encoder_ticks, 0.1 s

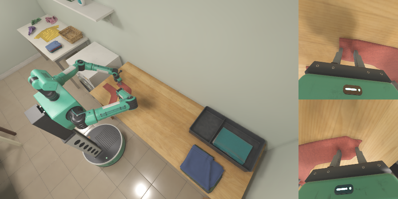R joints 82 26 -120 98 -104 59 -46, 520 -104 14, 0 0 -100, -82 -57 0, 46. L joints 75 24 -105 70 84 -65 49, 670 157 15, 0 -1 -100, 0 -100 1, 36. Torso joints 720. Base. Camera 142 -981 1415, 35 41 -84, 66 -75 -8
2984,2340,685,3167,868,2715,1522,46,2904,2323,853,2840,3005,1304,2602,36,720,0,0,2048

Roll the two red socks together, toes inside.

2982,2339,684,3163,870,2715,1519,46,2903,2323,853,2839,3006,1304,2601,46,719,0,0,2048
